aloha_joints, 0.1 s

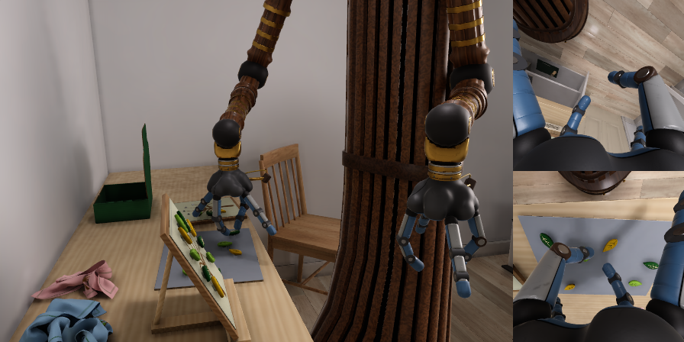R joints 86 32 -133 95 24 -74 28, 413 -195 81, -1 0 -100, 96 28 -1, 30, tips 0 -25 179, 146 0 158, 0 25 179, -146 0 158. L joints 5 -26 18 111 8 -87 -65, 302 396 144, 0 0 -100, -73 68 0, 56, tips 0 38 179, 146 0 157, 0 -38 179, -146 0 158. Torso joints 712. Base. Camera 1084 837 545, -58 -78 -23, -80 60 -3
[0.085, -0.448, 0.312, 1.946, 0.132, -1.518, -1.129, 0.28, 0.000, 0.038, 0.179, 0.146, 0.000, 0.157, 0.000, -0.038, 0.179, -0.146, 0.000, 0.158, 1.508, 0.556, -2.316, 1.664, 0.417, -1.295, 0.481, 0.15, 0.000, -0.025, 0.179, 0.146, 0.000, 0.158, 0.000, 0.025, 0.179, -0.146, 0.000, 0.158, 0.712, 0.000, 0.000, 0.000]

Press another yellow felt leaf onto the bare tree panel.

[0.085, -0.447, 0.312, 1.944, 0.133, -1.517, -1.129, 0.28, 0.000, 0.038, 0.179, 0.146, 0.000, 0.158, 0.000, -0.037, 0.179, -0.146, 0.000, 0.158, 1.467, 0.528, -2.298, 1.634, 0.402, -1.286, 0.497, 0.15, 0.000, -0.025, 0.179, 0.145, 0.000, 0.157, 0.000, 0.025, 0.178, -0.146, 0.000, 0.158, 0.713, 0.000, 0.000, 0.000]
